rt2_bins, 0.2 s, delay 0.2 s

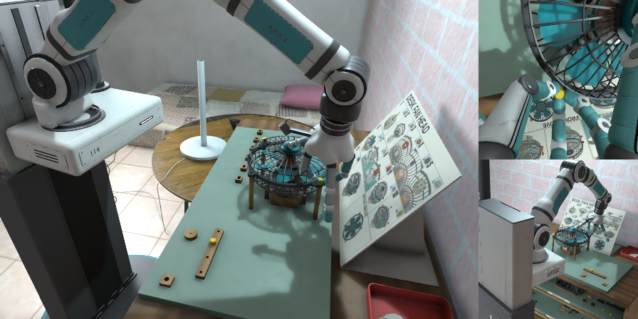R 641 134 137, -11 18 -98, 78 63 3, 7, tips 0 -10 144, 115 -37 127, 8 10 145, -6 10 145, -110 -36 132. Base. Camera 731 -505 567, -35 78 -52, 91 41 0

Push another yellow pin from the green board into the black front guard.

0 129 127 133 128 128 128 202 128 128 128 128 128 128 128 128 128 128 128 128 128 128 128 128 128 128
